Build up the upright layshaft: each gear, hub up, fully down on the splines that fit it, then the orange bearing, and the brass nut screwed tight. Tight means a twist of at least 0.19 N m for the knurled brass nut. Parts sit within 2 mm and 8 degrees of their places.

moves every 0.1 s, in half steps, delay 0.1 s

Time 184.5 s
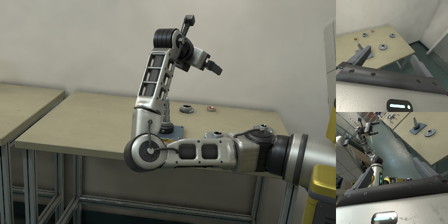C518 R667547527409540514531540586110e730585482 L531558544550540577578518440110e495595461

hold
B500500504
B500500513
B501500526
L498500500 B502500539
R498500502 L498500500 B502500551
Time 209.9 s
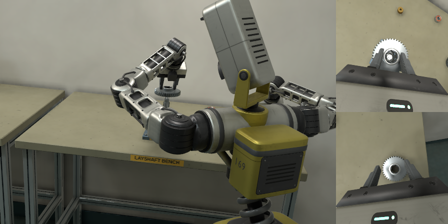C518 R619643676502587550600500497066e669605598 L508606645491583554599500516044e473590562

L500540496500498500500
L498538498
L500538498
L500534498
L502526496
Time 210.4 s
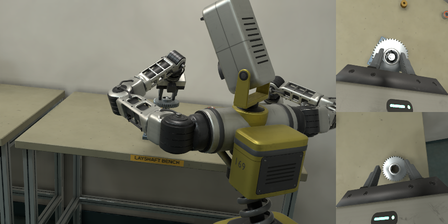C518 R619643676502587550600500497066e669605598 L507617645490583554598500518044e471596561

L500518496
L500514498
L500514498
L500514498
L500512498
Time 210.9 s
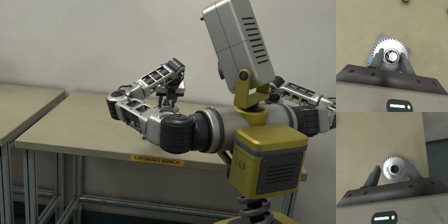C518 R619643676502587550600500497066e669605598 L507625645490583554598500518044e470600561

L502514498
L502514498
hold
hold
hold
R504518498500512502500
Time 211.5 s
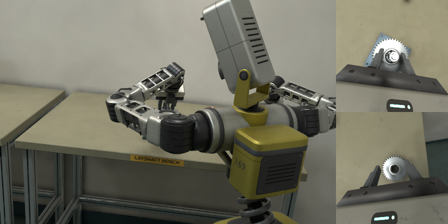C518 R619643676502587550600500497066e669605598 L507628645490583555598500518044e470602560

R508536497500520502500
R504538496500516500500
R502528498500508500500
R502514500500504500500
hold
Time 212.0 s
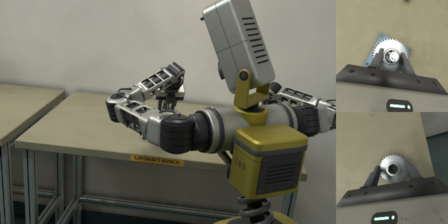C518 R620650676507587549599500486066e669607598 L507628645490583555598500518044e470602560

hold
R498500498500500500460 L500506498500500500524
R498500498500500500460
R500500500500500500460
R500500500500500500490
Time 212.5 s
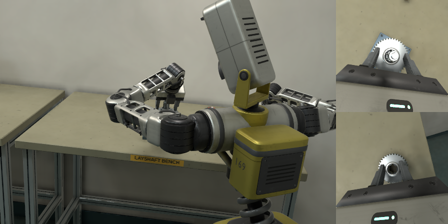C518 R621651675507587549599500485038e669607599 L508628644490583555598500517068e470602560

R498496500500498500490 L498502498
R488480497500498500490 L496490480
R472460494500498500500 L487478459
R451440488502494500500 L466464441
R433432481502488500500 L447462434
R419432478502484500500e466486531 L435462431500496500500
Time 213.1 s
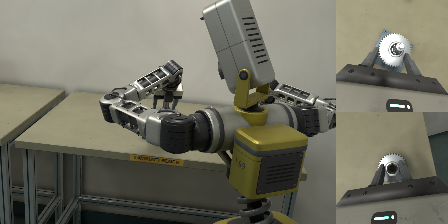C518 R615644674506587549599500488039e666607601 L504624637490583555598500518068e464601555

R413436477502482500500 L427464430500490500500
R412440475500480500500 L421466432502484500500
R410442475500480500500 L419466434504480502500
R408444475502478500500 L419466436506476502500
R408446475502478502500 L417468436506472502505
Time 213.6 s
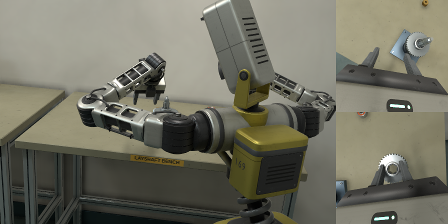C518 R591628668498587549600500505039e654604611 L484614618483582555596500528068e450599538

R408448475500478502500 L415468435506472504500
R406450473500476500500 L417468436506472504496
R406452473500476500500 L416468438506472502500
R406452473502476500500 L416470438504474502500
R404454473502476500500 L420472440504478502500
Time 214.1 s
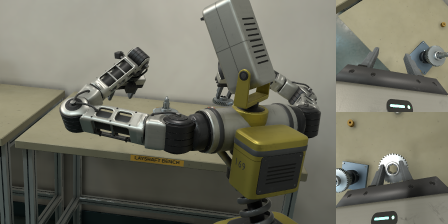C518 R568616662488587548597500525039e635599619 L464606602468578554587500550070e442596519

R404456471500476500500 L428474446504482502500
R404458471500476502500 L445480460502490502500
R402460471502478502500 L464486471
R402464471502478500500 L481494485500498500500
R400468470500480500500
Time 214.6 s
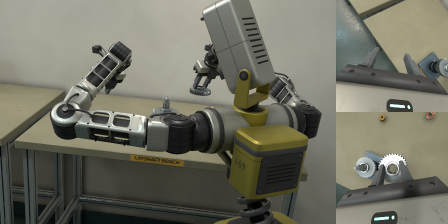C518 R539604654476587544588500548039e614592621 L444599588459576551578500563070e440596505

R402476471500482502500
R406484471502484502500
R420498476502488500500
R437512481502490500500
R461524489
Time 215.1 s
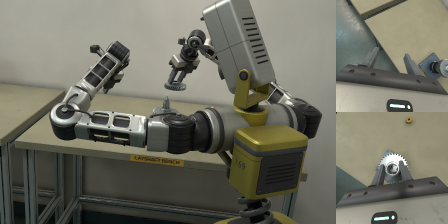C518 R512600646470587539579500562039e593586617 L443599587459576551577500564070e440596504

R482526495 L502498500
R496516498
hold
hold
hold
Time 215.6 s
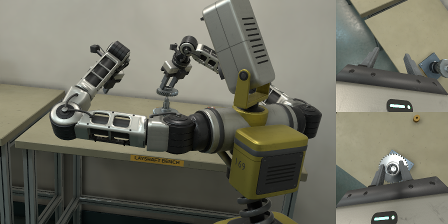C518 R507606645468586539577500563039e589588616 L443599588459576551577500563070e440596504

R500516496
R500536494
R500540496
R500530498
R500522498
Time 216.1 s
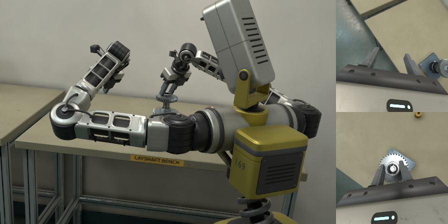C518 R506613644468586539577500563039e590592617 L443599588459576551577500563070e440596504

R502518498
R502518498
R500518498
R500518498
R500516498
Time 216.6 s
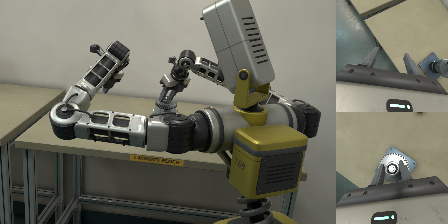C518 R506620644468586539577500563039e592596617 L443599588459576551577500563070e440596504

R502508498
R502502498
hold
hold
R500496498500500500500
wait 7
R500500500500500500524
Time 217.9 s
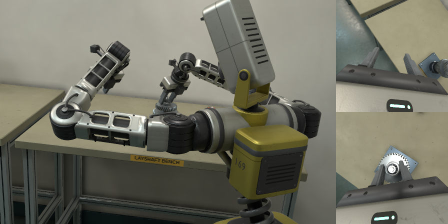C518 R507621644468586539577500563039e592597617 L443599588459576551577500564070e440596504

hold
hold
hold
R500496500
R500478498
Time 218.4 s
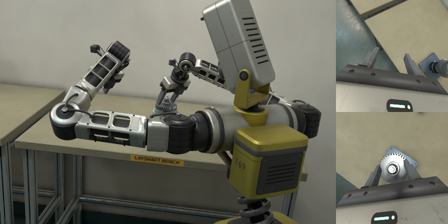C518 R506621644468586539577500563063e592597617 L444599588459576551577500563070e440596504

R500456500498500500509
R500436500
R500428500
R502440500
R500460500
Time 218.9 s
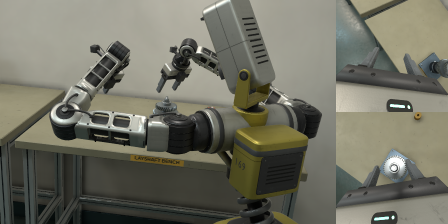C518 R507606644468587538577501563072e590590616 L443599587459576551577500564070e440596504

R500480500
hold
R500500502
hold
hold
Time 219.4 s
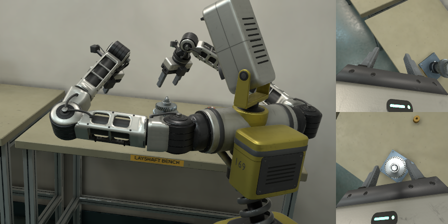C518 R507603644468587538577501563072e589586615 L443599588459576551577500563070e440596504

B500500501
B501500509
B503500522
R498500498 L498500498 B505500536
B506500549
R498500498 L498500498 B507501559
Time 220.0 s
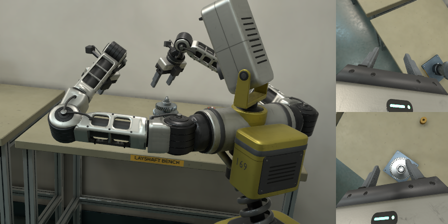C518 R500602642466587537575501567072e582586617 L440599582456576549574500567070e440596497

L498500498 B508501566
R498500500 B509500570
R498500500 B509500572
B508501570
B508501564
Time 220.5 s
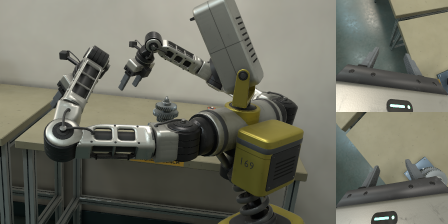C518 R465603622458587526554501584072e552586620 L423599549445576535554500584070e446596468

B507500556
R502500502 B505500546
R502500502 B504500533
B502500519
R502500504 L500500504
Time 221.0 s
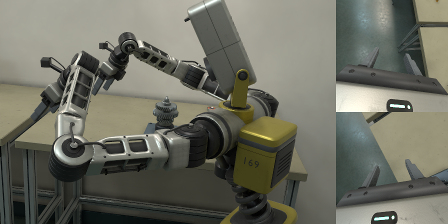C518 R444602602453587518536500593072e530586617 L417599522439576524536500593070e456596448

L502500504
hold
hold
hold
hold
R517504519
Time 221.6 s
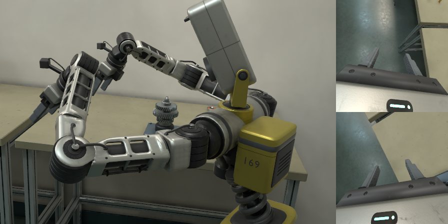C518 R443602601453587517535501594072e529586617 L417599521439576523535500594070e456596447

R535510541500502500500
R552514560500506500500
R563516569500510500500
R569520575500514500500
R570520580500516500500
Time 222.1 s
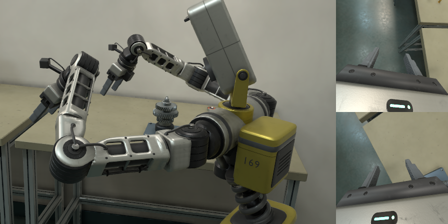C518 R454605613454586519539500592072e539590628 L417599521439576523535500594070e456596447

R570520582500516500500
R570518580502518500500
R570520580502518498500
R570520580500520498500
R570522582500520500500
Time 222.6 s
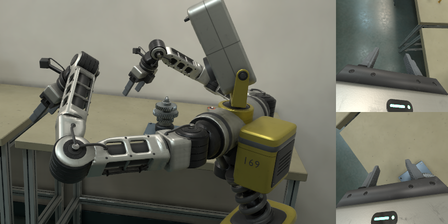C518 R473611635457586528554500584072e558596641 L417599521439576523535500594070e456596447

R570520582502520500500
R572520580502522500500
R570520580500522500500
R570522580500522500500
R570520580502522500500
